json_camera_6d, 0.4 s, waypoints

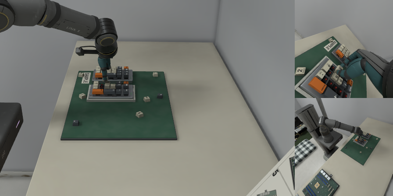R -139 -73 1257, -2 88 48, -2 -48 88, 4, tips 13 27 105, 14 50 105, 6 37 55. Base. Camera 607, 3 -88 -48
{"arm": {"position": [-0.139, -0.073, 1.257], "rotation": [-1.000, -0.008, -0.029, -0.022, -0.479, 0.877], "gripper": 0.004, "thumb": [0.013, 0.027, 0.105], "index": [0.014, 0.050, 0.105], "middle": [0.006, 0.037, 0.055]}, "base": [0.000, 0.000, 0.000]}

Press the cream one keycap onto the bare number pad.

{"arm": {"position": [-0.151, -0.066, 1.263], "rotation": [-0.999, -0.013, -0.039, -0.028, -0.477, 0.878], "gripper": 0.000, "thumb": [0.014, 0.038, 0.101], "index": [0.015, 0.040, 0.102], "middle": [0.006, 0.037, 0.053]}, "base": [0.000, 0.000, 0.000]}
